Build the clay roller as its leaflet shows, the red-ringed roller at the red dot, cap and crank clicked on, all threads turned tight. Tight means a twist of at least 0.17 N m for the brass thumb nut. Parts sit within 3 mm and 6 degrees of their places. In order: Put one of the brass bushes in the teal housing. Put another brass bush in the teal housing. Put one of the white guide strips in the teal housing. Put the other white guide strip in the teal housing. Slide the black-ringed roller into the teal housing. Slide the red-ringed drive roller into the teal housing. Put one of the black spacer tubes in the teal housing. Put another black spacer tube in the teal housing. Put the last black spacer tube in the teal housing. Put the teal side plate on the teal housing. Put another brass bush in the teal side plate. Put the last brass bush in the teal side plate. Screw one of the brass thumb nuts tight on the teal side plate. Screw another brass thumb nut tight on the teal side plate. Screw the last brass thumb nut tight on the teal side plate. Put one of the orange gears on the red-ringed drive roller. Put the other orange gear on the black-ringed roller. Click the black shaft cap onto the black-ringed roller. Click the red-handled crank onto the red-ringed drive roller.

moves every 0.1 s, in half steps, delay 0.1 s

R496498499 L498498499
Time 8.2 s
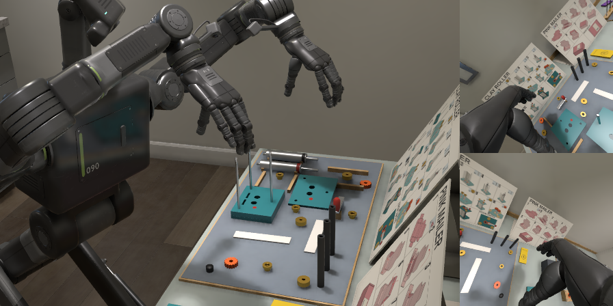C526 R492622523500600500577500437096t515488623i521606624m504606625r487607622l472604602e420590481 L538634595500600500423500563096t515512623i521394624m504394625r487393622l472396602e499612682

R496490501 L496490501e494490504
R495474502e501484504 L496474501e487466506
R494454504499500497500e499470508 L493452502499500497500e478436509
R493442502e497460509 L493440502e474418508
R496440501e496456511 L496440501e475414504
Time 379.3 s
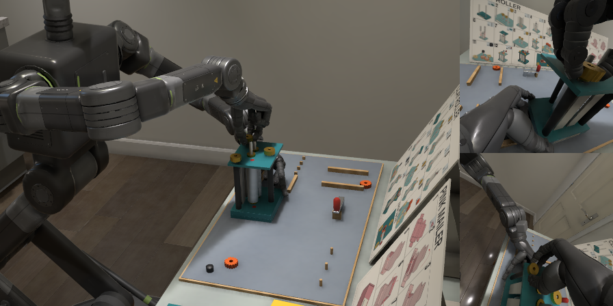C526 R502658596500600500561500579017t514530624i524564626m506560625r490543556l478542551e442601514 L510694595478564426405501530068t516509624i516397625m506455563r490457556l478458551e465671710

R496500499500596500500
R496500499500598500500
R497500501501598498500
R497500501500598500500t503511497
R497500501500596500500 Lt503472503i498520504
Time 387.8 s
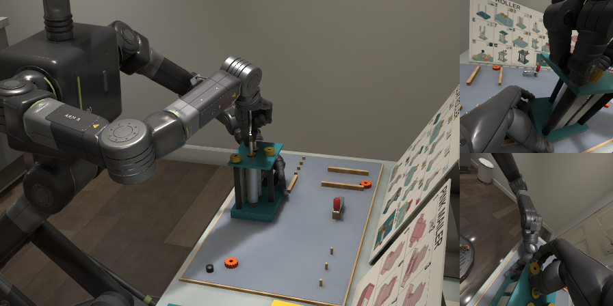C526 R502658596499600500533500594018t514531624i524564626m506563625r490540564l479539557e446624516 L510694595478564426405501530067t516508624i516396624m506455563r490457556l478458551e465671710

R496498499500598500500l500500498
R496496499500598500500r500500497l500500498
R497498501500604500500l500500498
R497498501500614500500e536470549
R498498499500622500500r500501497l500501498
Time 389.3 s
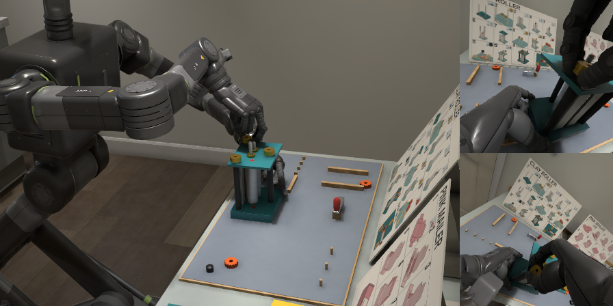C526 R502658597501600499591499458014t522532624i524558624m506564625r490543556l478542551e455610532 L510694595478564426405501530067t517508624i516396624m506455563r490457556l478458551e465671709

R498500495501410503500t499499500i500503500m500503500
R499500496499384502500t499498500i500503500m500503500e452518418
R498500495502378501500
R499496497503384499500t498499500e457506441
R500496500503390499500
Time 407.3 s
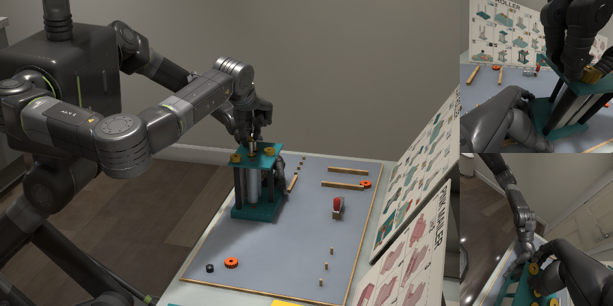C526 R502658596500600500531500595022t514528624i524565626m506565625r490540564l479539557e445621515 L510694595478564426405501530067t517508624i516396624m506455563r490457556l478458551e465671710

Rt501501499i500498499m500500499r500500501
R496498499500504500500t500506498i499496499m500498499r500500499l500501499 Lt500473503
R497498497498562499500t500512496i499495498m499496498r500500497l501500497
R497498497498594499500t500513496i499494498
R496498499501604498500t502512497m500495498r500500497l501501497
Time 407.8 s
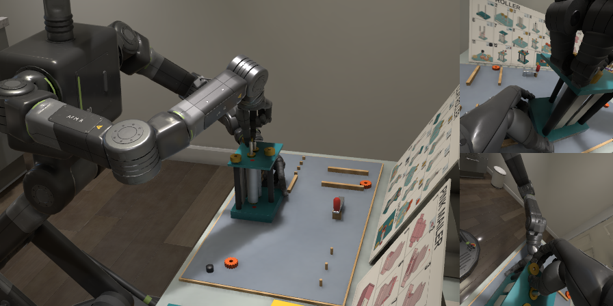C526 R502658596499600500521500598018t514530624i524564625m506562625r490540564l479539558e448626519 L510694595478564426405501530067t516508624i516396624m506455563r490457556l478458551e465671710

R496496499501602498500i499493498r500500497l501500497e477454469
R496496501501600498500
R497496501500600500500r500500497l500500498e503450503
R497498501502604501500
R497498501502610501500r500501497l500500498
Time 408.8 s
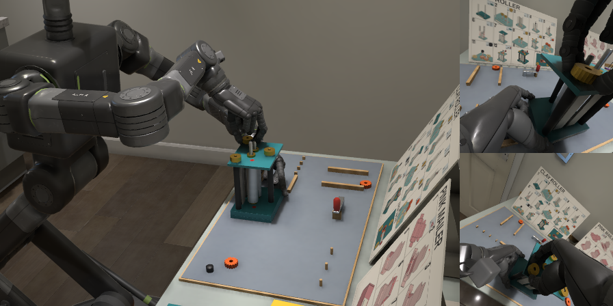C526 R502658596501600500594499465018t513530624i524564625m507562625r490541557l479540552e453611527 L510694595477564426405501530067t516508624i516396624m506455563r490457556l478458551e465670710

R498498499499448502500t501499500i500502500m500501500
R499498497499400502500t501498500i500503500m500502500
R499498496499380502500m500502500e449514417
R499498497500380500500e451508428
R499498497502390501500m500502500r500500501l500500501
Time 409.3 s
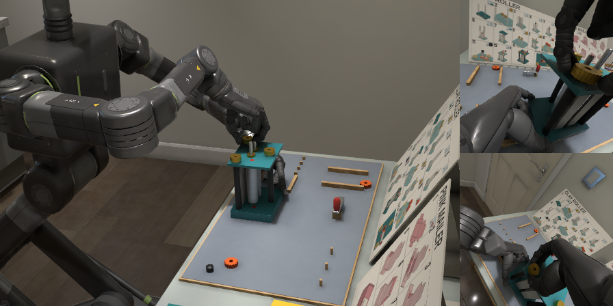C526 R502658596500600499598500519024t513527624i524567625m507565625r491540559l479539553e448613520 L510694595477564426405501530067t516508624i516396624m506455563r490457556l478458551e465670710

R499498497502396501500t501499500m500502500r500500503l500500502
R501496498502400501500r500500503l500500504
R500498500502400501500i500501500r500500504
R502498501502400501500t501503500i500497500m500497500r500500505l501500504
R502498501501390498500t501504500i499495500m500495500e533552545
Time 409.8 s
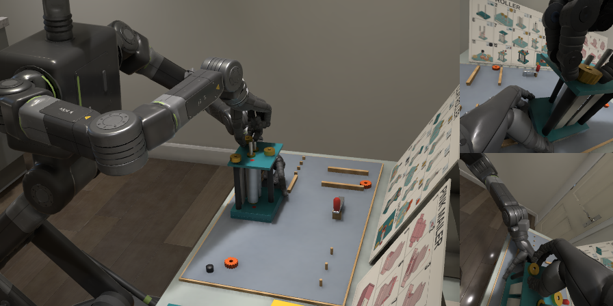C526 R502658596500600500552501585026t514526624i524567625m507567625r491540563l478539557e444618513 L510694595477564426405501530067t516508624i516396624m506455563r490457556l478458551e465671710

R500498500501392498500 Lt502474503i498521504
R497498501503426499500t500504500i499500500m500496500
R498498499500480500500t500503499i500498499m500500499
R496498499500542500500t500508498i500495499m500498499r500500497l500500498
R495498496498584499500i500495499
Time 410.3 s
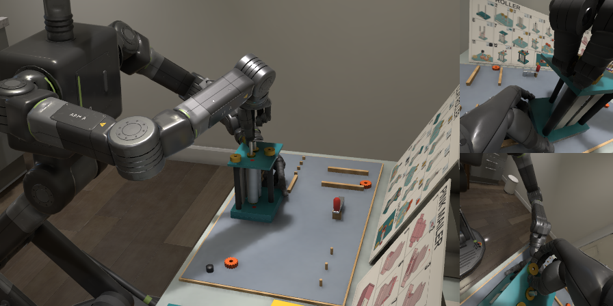C526 R503658596500600500501500600020t515529624i524565625m507562625r491540566l479539559e450626522 L510694595478564426405501530067t516508624i516397624m506455563r490457556l478458551e465671710

R495498496500606500500t501508498i499495499m499497499l500500497
R496498499501606498500t503509498i499495499m499496499r500500497
R496498501501602498500t503509498i499494499l501501498e484446480
R496498501501598498500t503511497i499493498r499500497l501501498
R496498501500600500500t503512497m500496499r499500497l500501498
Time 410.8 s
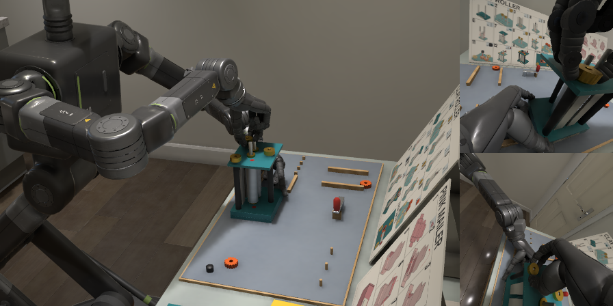C526 R502658596500600500573500569017t513530624i524564626m506561625r491540561l479540556e444619513 L510694595478564426405501530067t516508624i516397624m506455563r490457556l478458551e465671710

R497498503500608500500t504513497i499492498l500500498e527464537
R497498503500616500500m500495498r500501497l500500498
R499498504500622500500l500501498
R499498504500616500500t503510498i499494499m500497499l500500499
R499498504498584499500t501504499i499498499m500499499r500500501e539488571
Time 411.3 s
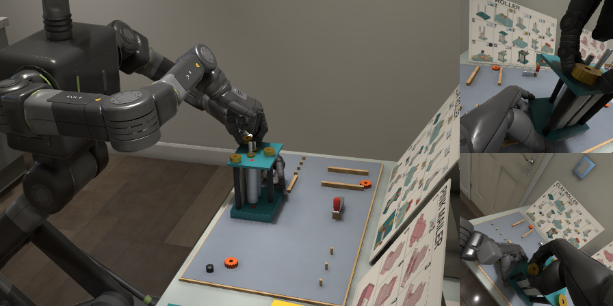C526 R502658596500600501599500486017t513530624i524563626m506560625r490541558l478541552e450611522 L510694595478564426405501530067t516508624i516397624m506455563r490457556l478458551e465670710

R497498503498540499500t501500500i500501500m500501500l500499501
R498498499500474500500t501499500i500502500m500501500
R498498499499418502500t502499500i500503500m500502500r500499501
R499498497499384502500t501498500i500503500m500502500e451518415
R499498497500376500500t500497500i500504500m500503500e448512423
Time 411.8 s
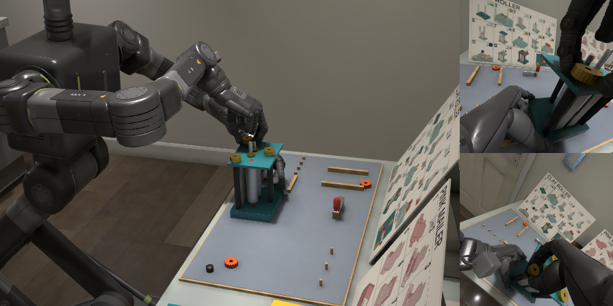C526 R502658596500600500600500491022t513528624i524565626m506563625r490540559l478540553e452611525 L510694595478564426405501530067t516508624i516397624m506455563r490457556l478458551e465671710

R499498496500384500500e457506441
R501498498501392498500t500499500
R501500498502398501500t501500500m500502500r500500502l501500502
R500498500502402501500t502501500l500500502
R501498498502402501500t502502500i499497500m501500500r500501506l501499506
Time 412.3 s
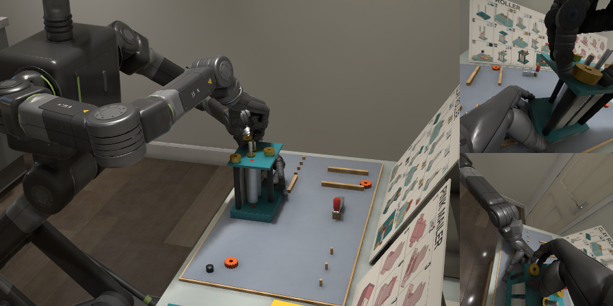C526 R502658596500600499569500572027t513525624i524568626m506566625r490539560l479540554e444614513 L510694595478564426405501530068t516508624i516397624m506455563r490457556l478458551e465671710

R500498500500396500500t502506500i499494500m501496500e527566537
R500498500500388500500i500494500
R499500502503410499500t500505500i500495499m500496500l500500501
R498498499503456499500t500502499i500497499m499500500
R496498499500518500500t500508498i499495498m500499499r500500498l500500498
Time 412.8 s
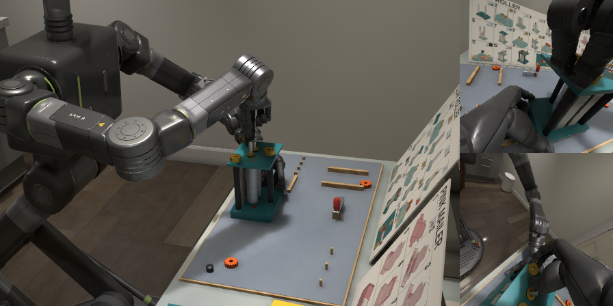C526 R503658596500600501499499600020t516529625i524564626m507563625r490540566l479539560e449625521 L510694595478564426405501530068t516509624i516397624m506455563r490457556l478458551e465671710

R497498497498570499500t500513496i499493498m500497498r500500497 Lt500473503i499520504
R497498497498598499500t501509498i499495499m500498499l501500497
R496498499501604498500t502509498i499494499m500498500r500500497
R496498499501600498500i499493498m500497499r500500497l501501497e478454471
R496498501503598499500t503511497i499492498m500496499
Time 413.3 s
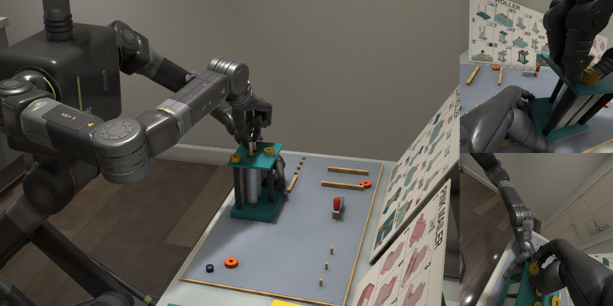C526 R502658596500600500554500584018t513530624i524564626m506562625r490540562l479539556e445623514 L510694595478564426405501530067t516508624i516397624m506455563r490457556l478458551e465671710

R497498501500598500500t504513496r500500497l500500498
R497498501502604501500l500500498e519462526
R497498501500614500500i498492498r500501497l500500498
R497498501500622500500t505513497l500501498
R497498503500626500500
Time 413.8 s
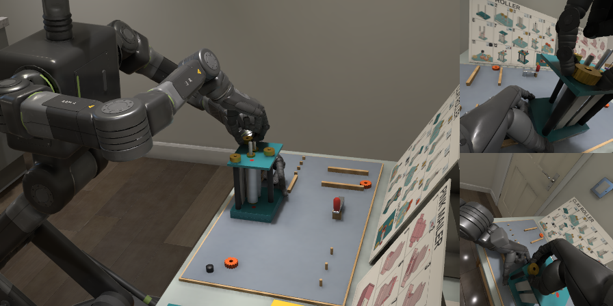C526 R502658596500600500599500515017t513530624i525563626m506562625r491541558l479540553e446613516 L510694595478564426405501530067t516508624i516397624m506455563r490457556l478458551e465670710

R499498504500610500500r499501499l500501499e549486585
R499498504498568499500
R497498501497528501500
Rt507513496r500501499l500501499
Lt502473503
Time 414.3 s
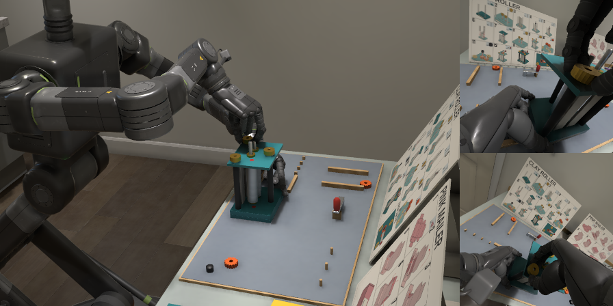C526 R502658596501600500590499457017t513530624i524563626m506562625r490542557l478541552e455610531 L510694595477564426405501530067t515508624i517397624m506455563r490457556l478458551e465671710

Rt505511497i499494498
R498498499500494500500t501505499i499497499m500499499
R498498499500486500500t499500500i500501500m500501500r500499501l500499501
R498498499501454503500t499499500m500502500
R498498499501416503500t499498500i500502500m500502500
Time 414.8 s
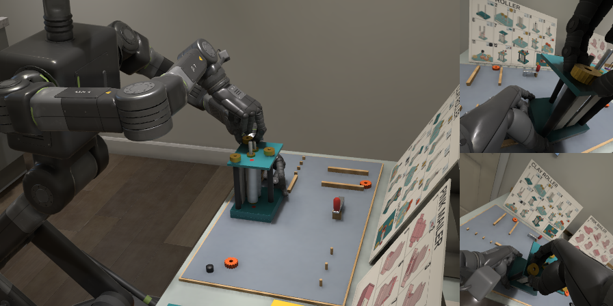C526 R502658596501600500592499462020t514529624i524564626m506562625r490542556l478541551e454610530 L510694595477564426405501530067t516508624i517397624m506455563r490457556l478458551e465671710

R499498497499386502500t500498500i500502500m500503500e450514417
R498498495500380500500t500497500i500504500m500504500
R499498497500384500500i500504500m500503500e457508441
R499500497503392499500r500499502l501499502
R501498498503396499500t501500500i500501500l501499504
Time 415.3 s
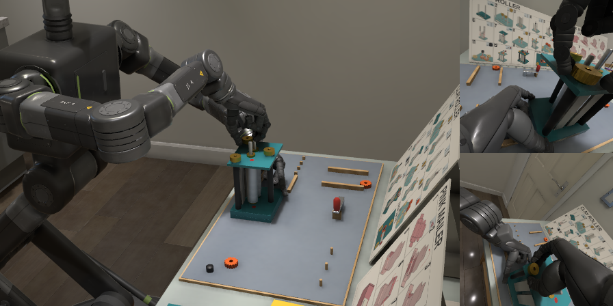C526 R502658596500600499589501546027t513525624i524568626m506567625r490541557l478541552e445613515 L510694595478564426405501530067t516508624i516397625m506455563r490457556l478458551e465670710

R501498498502400501500i500499500m500501501r500499506l500499503
R501498498502400501500t501502500i500497500m500500501r500500508l500499506
R500498500500392500500t501506500i500493500m500496501r500500506e531564540
R500498500502384501500i500493500m500495500
R499500502502412501500t501505500i500498499m500494500
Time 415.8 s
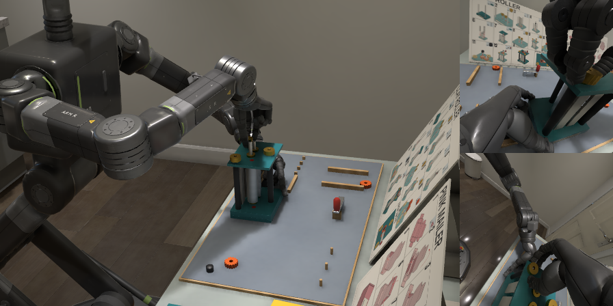C526 R502658596500600500525500597022t515529624i524566626m506565626r490540566l478539559e446621515 L510694595478564426405501530067t516508624i516397625m506455563r490457556l478458551e465671710

R498498499501460498500t500502499i499496498m500499499
R496498499499524497500t500507498i499494498m500498499r500500498l501500498
R495498496498574499500t500509497m500498498r500500497
R495498496500600500500i499494499m500497499l501501497
R496498499501604498500t502509498i499494499r500500497l501501497
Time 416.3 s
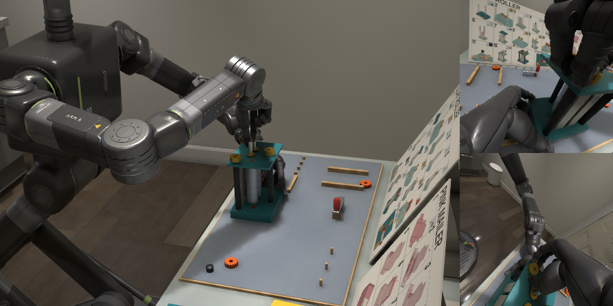C526 R502658596500600499526501597018t514531624i524564626m506563625r490540564l479539558e448625519 L510694595478564426405501530067t516508624i517397625m506455563r490457556l478458551e465671710

R496498499501602498500t503509498i499492498m500495498r500500497e479456474
R496498501501602498500t503511497r500500497l500500498
R496498501502604501500t504512497r500500497l500500498
R497498501502608501500l500500498e524466529
R497498503500616500500r500501497l500501498
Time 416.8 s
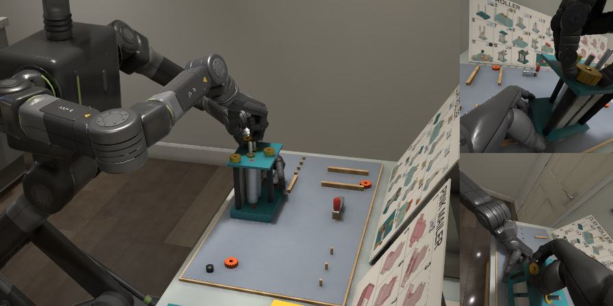C526 R502658596500600500588500547017t513530624i525564626m507562625r490540560l479540554e444617513 L510694595478564426405501530067t516508624i517397625m506455563r490457556l478458551e465671710

R497498501498624499500i497492498l500501498
R499498502498626499500e555480591
R499496496498602499500t507512497m499493498r499501499l500501499
R499496491498558499500
Rt502509497i498494498m500490496r499501499l500501499
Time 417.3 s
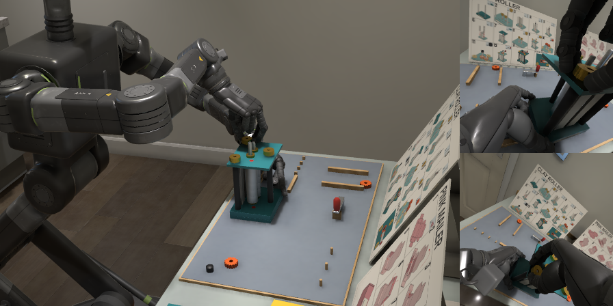C526 R502658598501600500594500466015t516533624i525560625m506565625r490541557l478541552e454612530 L510694595477563426405501530067t517508624i517397625m506455563r490457556l478458551e465671709

Rt496510497r500501499
R496498494t494510497
R497498497499498502500t496507498i499497499m499494498
R497498497499494502500t499502500i499500500m499498500
R497498497499488502500t501500500i500501500m500501500
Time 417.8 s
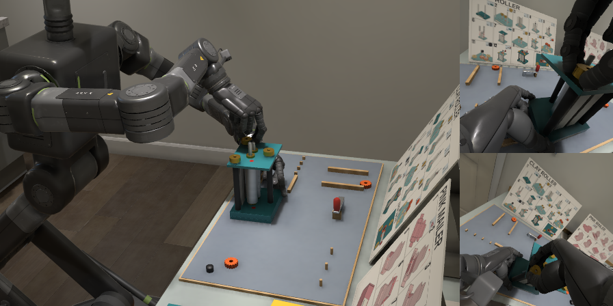C526 R502658596501600500591499458014t521532624i524558625m506564625r490542556l478542551e455612531 L510694595478564426405501530067t518508624i517397625m506455563r490457556l478458551e465671709

R497498497500484500500t500499500i500502500m500502500
R499498497502474501500t500498500i500502500m500502500
R499500497501442503500t499497500i500503500m500503500e474502453
R498500499501406503500t499496500i500504500m500503500
R497500497499384502500
